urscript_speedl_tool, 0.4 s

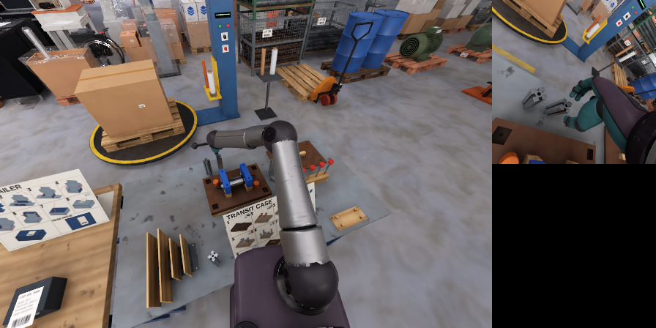R -164 723 670, 6 100 1, -23 1 97, 42, tips 15 18 125, 24 75 125, 7 75 125, -10 40 66, -21 40 59. Base. Camera 1700, 0 77 63, 100 0 0

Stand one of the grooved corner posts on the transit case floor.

speedl(in_tool([-0.002, 0.010, 0.025, -0.01, 0.05, -0.02]), a=5)
rq_move(144)
set_thumb([0.000, 0.000, 0.000])
set_index([0.000, 0.000, 0.000])
set_middle([0.000, 0.000, 0.000])
set_ring([0.000, 0.000, 0.000])
set_little([0.000, 0.000, 0.000])
set_base([0.000, 0.000, 0.000])
